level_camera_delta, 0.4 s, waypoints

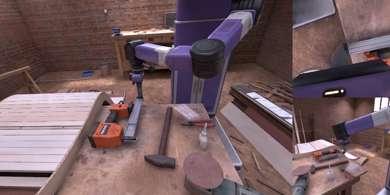R -61 417 696, 0 100 1, -12 0 -99, 0. Camera 465, -3 53 85, 100 7 0

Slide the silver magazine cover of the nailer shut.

R494500444499500500500
